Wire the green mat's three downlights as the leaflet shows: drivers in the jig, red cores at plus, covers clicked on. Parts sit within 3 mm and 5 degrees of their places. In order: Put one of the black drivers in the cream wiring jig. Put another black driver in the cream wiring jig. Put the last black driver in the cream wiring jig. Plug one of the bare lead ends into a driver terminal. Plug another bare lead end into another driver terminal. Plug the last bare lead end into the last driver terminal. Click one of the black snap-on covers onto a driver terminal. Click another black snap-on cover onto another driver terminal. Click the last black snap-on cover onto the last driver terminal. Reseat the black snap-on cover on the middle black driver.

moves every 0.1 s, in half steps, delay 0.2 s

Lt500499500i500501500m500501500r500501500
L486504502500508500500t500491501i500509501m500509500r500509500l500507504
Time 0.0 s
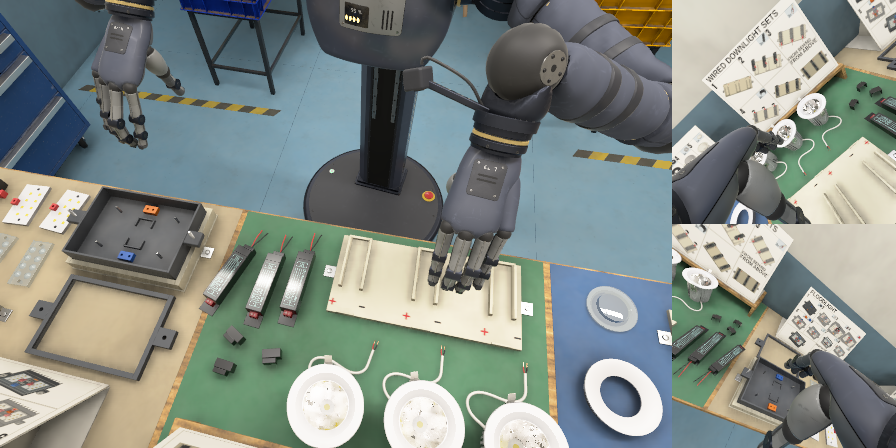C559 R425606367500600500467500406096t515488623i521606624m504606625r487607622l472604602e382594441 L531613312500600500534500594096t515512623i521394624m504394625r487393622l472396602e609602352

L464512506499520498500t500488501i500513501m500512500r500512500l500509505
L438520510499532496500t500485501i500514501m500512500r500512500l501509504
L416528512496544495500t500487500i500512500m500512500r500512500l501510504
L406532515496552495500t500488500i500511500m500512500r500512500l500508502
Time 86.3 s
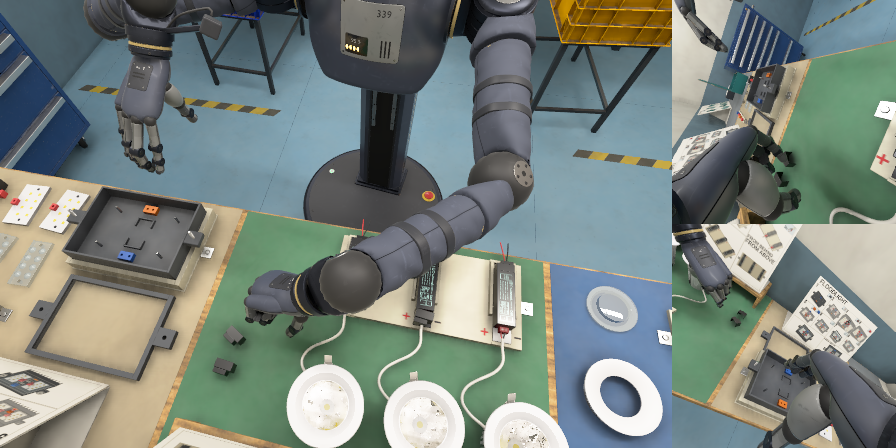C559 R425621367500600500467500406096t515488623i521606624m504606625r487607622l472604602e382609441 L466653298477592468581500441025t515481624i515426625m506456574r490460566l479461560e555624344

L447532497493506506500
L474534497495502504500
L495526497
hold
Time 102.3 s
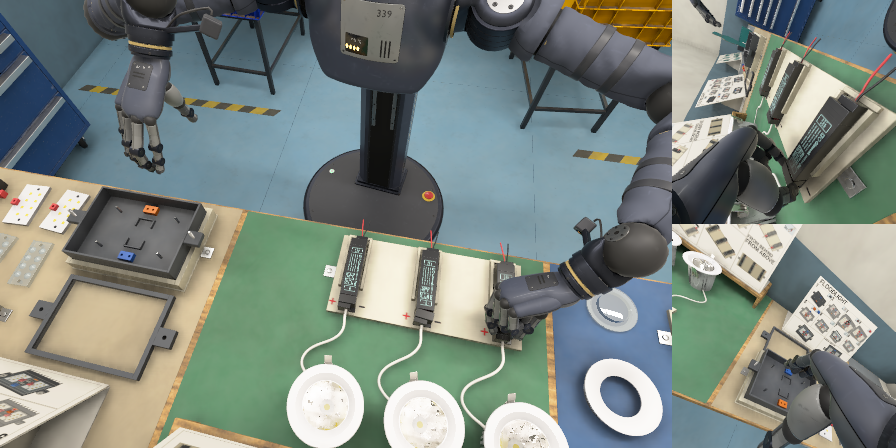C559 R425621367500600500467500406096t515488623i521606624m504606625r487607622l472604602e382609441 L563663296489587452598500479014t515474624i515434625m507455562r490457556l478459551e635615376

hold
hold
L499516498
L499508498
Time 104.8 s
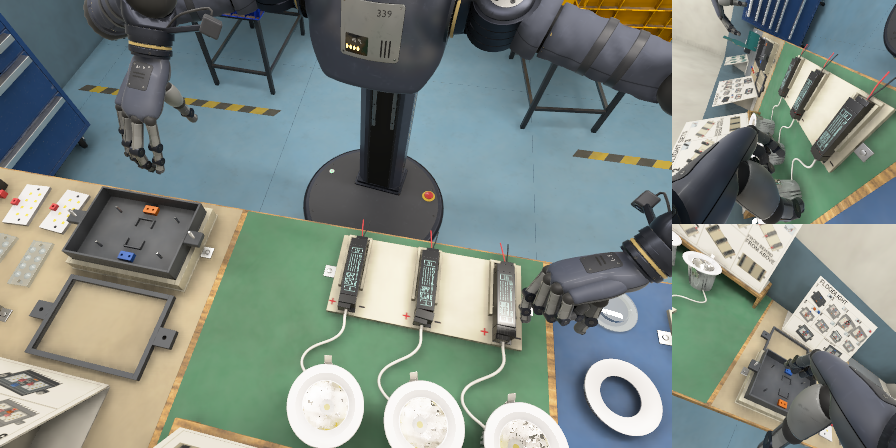C559 R425621367500600500467500406096t515488623i521606624m504606625r487607622l472604602e382609441 L573640294489587453598500478040t515491624i515416625m506456574r490459563l479461557e636610377

L521468494r500500502l500500502
L510486497
Lr500501501
hold
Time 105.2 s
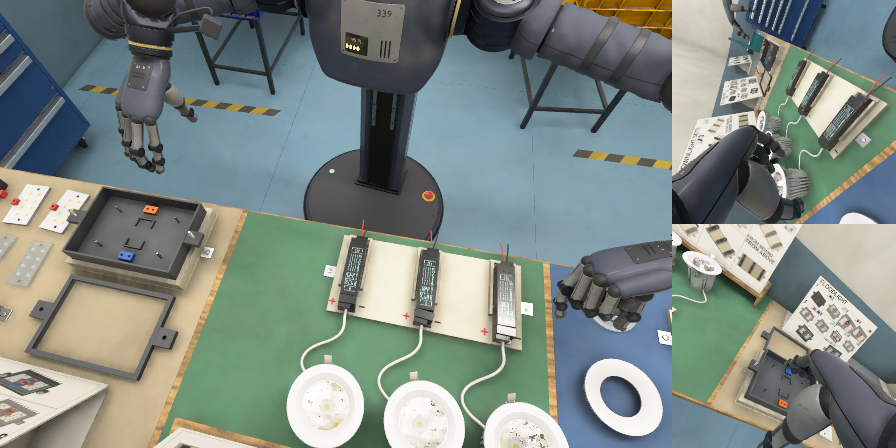C559 R425621367500600500467500406096t515488623i521606624m504606625r487607622l472604602e382609441 L580631292489588453598500478040t515491624i515416625m506456574r490459565l479461560e636608376

hold
L478506504t500492500i500505500
L453514512500502500500t500489500
L430522516502504499500t500496500i500505500e492502488
L414526519500506500500t500497500i500505500
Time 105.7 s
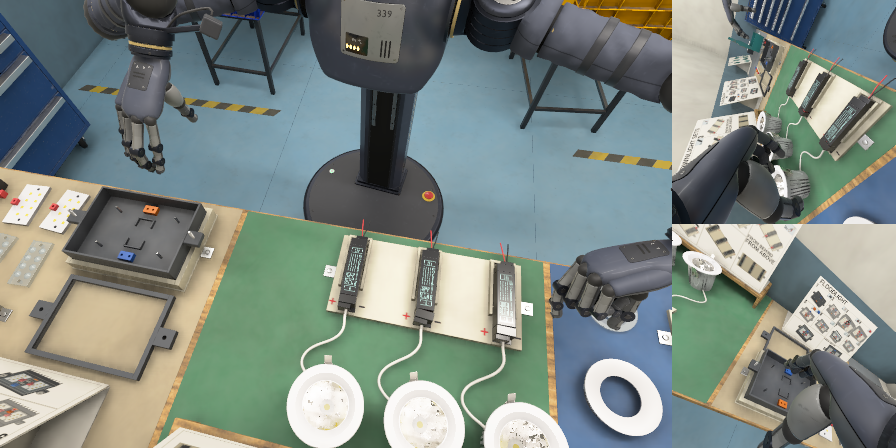C559 R425621367500600500467500406096t515488623i521606624m504606625r487607622l472604602e382609441 L577632293489588453598500478035t515487624i515419625m506456574r490460566l479461560e636609376

L406528521500506500500t500502500i500501500
L406530521500504500500t501493499i501507499m500500499r500500499l500500499
L406528521500504500500t500498500i500502500m500500501r500499500l501500500
L409530523500506500500t501492499i501508499m500500499r500500499l500500499
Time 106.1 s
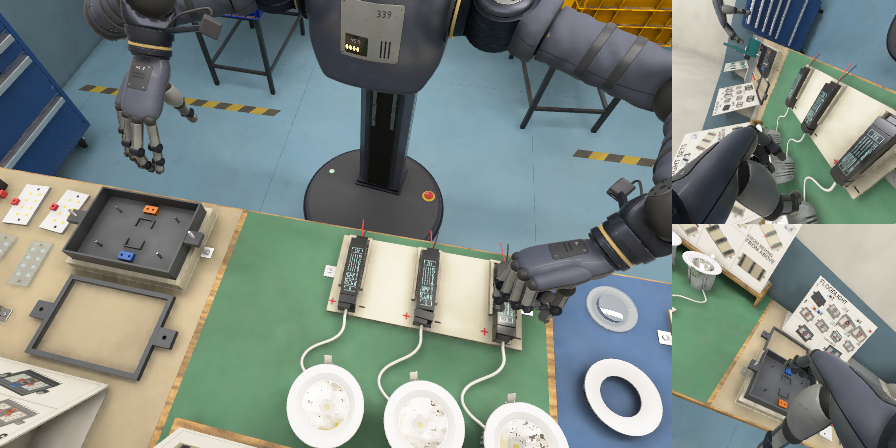C559 R425621367500600500467500406096t515488623i521606624m504606625r487607622l472604602e382609441 L555639298488588454597500474028t515483624i515424625m506456574r490460566l479461560e631611371

L414536521501506502500t501484497i502516497m500500497r500500497l500500498
L426542518501504502500t500501500i500499500m500500501r500500501l500500501
L445550512m500500502l500500501e478514481
L463556509500502500500m500500502r500500502e484514488
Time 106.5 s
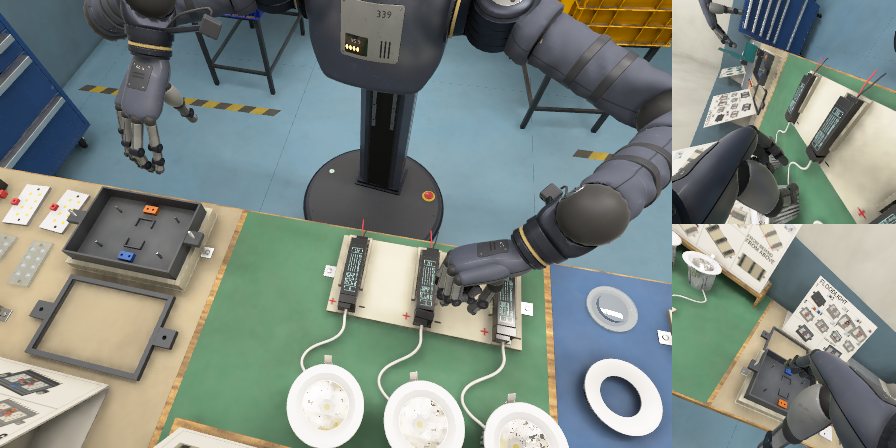C559 R425621367500600500467500406096t515488623i521606624m504606625r487607622l472604602e382609441 L536647302486588455596500471010t516471623i516436623m506456572r490460564l479461558e624616364

L479556506e490516495
L490552503498502501500
L496542501
L498528501
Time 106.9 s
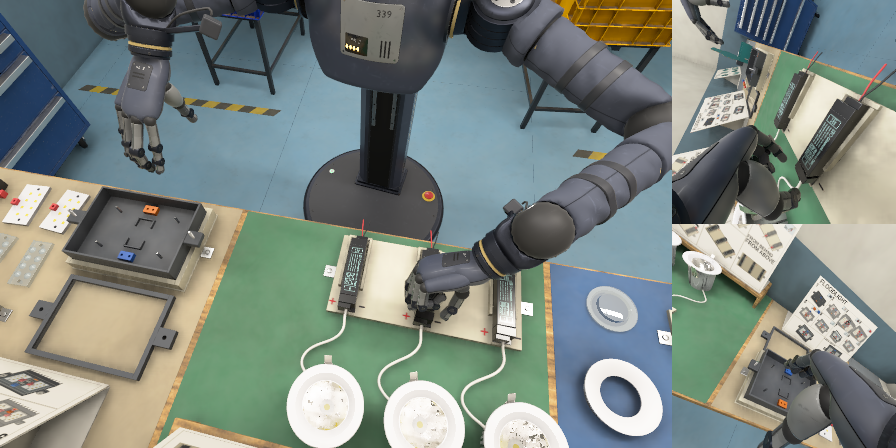C559 R425621367500600500467500406096t515488623i521606624m504606625r487607622l472604602e382609441 L530658304486588455595500470024t515480624i515426625m506456574r490460566l478461560e622618362

L498514501
hold
hold
hold
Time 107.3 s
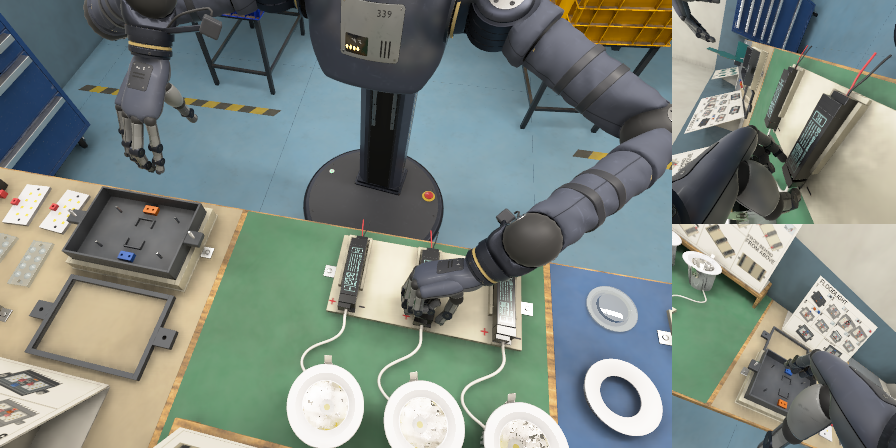C559 R425621367500600500467500406096t515488623i521606624m504606625r487607622l472604602e382609441 L530663304485588454595500469024t515481624i515426625m506456574r490460566l478461560e622620362

Lt500495500i500503500
hold
Li500503500
Lt500497500i500503500
Lt500502500
Li500503500
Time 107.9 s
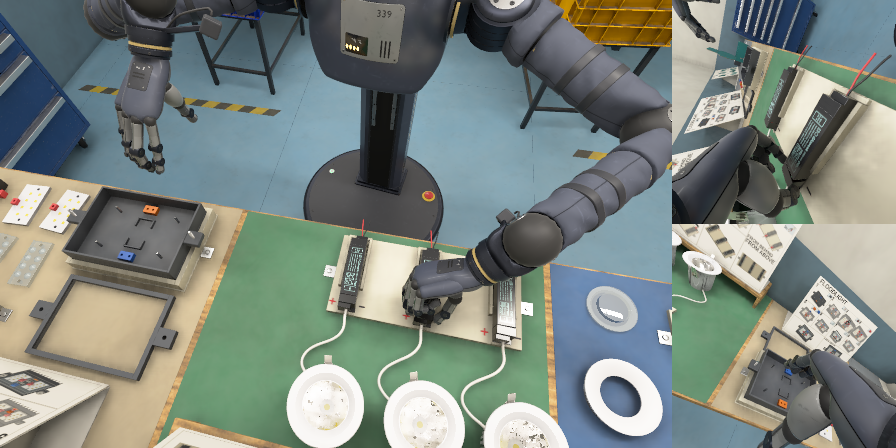C559 R425621367500600500467500406096t515488623i521606624m504606625r487607622l472604602e382609441 L530663304486588454595500469018t515476624i516430625m506457574r490460566l478461560e622620363

Li500503500
Li499503500
Li499503500
Lt500499500i500499500
Lt500492499i501506499m500500499r500500499l501500499
Lt501483496i502515495m500500497r500500497l501500497
Lt502474492i503525491
Lt502474491i504525490m500500497r500500497l501500497
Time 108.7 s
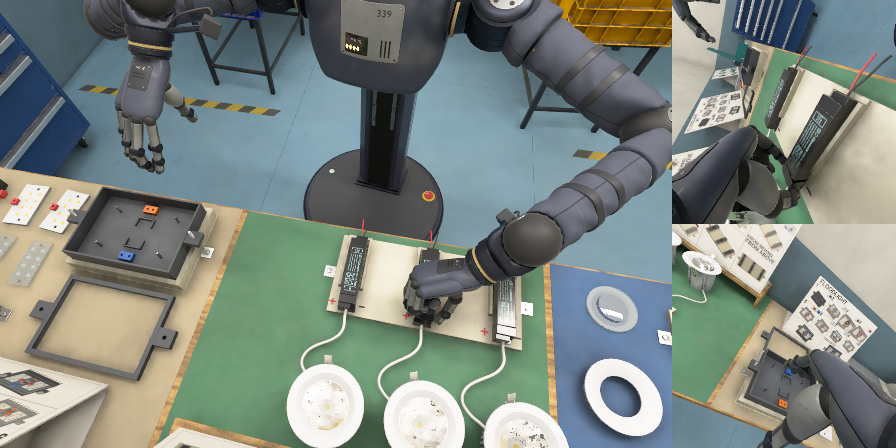C559 R425621367500600500467500406096t515488623i521606624m504606625r487607622l472604602e382609441 L530663304486588454595500469016t515476624i516433625m506457573r490460566l479461559e622620363

Lt503473492i505526491m500500497r500500497l501500497
Lm500500497
L501500502500498500500t502474492i503526490m500500497r500500497l500500498
L501504504502496499500i500527489m500500497r499500497l500500498
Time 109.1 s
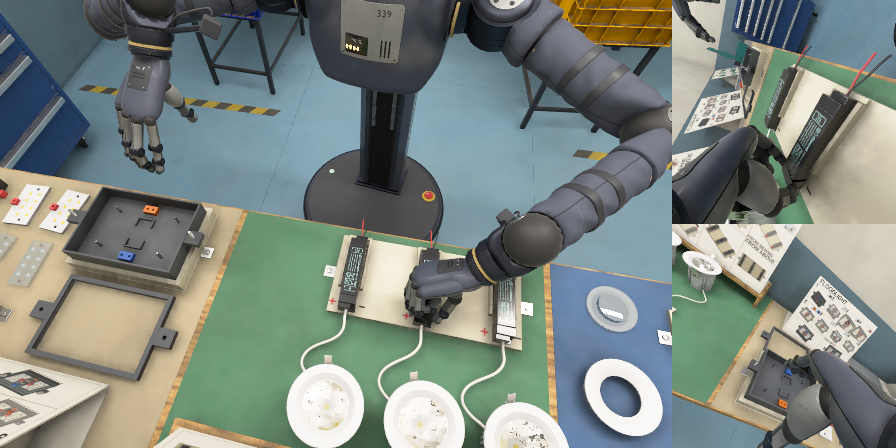C559 R425621367500600500467500406096t515488623i521606624m504606625r487607622l472604602e382609441 L530663304485588454595500469014t515474624i517434625m506456570r491460562l480461556e622620363

L504506505502494499500
L503504503500492500500t503475491m500500497r500499498l500499498
L501504502500490500500
L501504504500488500500
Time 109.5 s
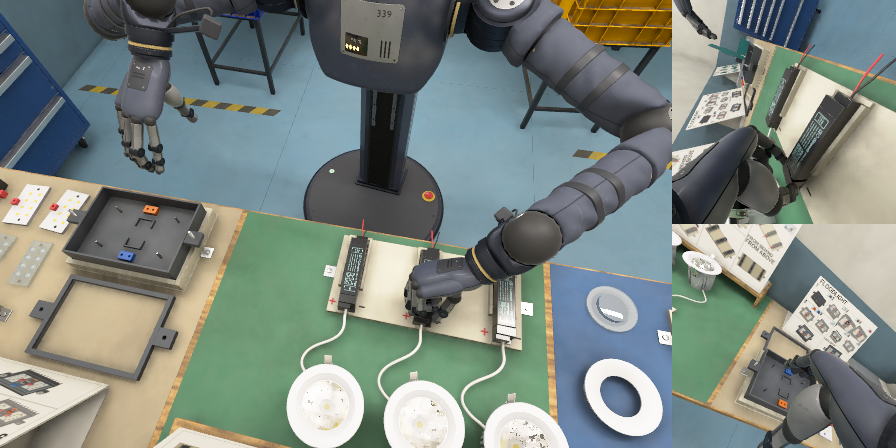C559 R425621367500600500467500406096t515488623i521606624m504606625r487607622l472604602e382609441 L530663304487588454596500473013t514473624i516434625m506456566r490460559l479461553e622620363

L501502504500488500500t506474491m500499498r499499499l500499499
L501502504499488498500
L503502503499490498500
Lt508474491i503526490r500498499l500499500
